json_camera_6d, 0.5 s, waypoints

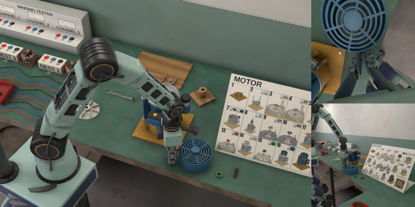R 57 196 1650, 2 68 73, 12 72 -68, 9. Camera 1358, -2 -69 -73
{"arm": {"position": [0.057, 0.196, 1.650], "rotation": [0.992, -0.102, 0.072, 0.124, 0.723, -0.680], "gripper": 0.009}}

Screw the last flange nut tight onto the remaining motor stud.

{"arm": {"position": [0.057, 0.057, 1.540], "rotation": [0.788, -0.455, 0.415, 0.615, 0.566, -0.549], "gripper": 0.000}}
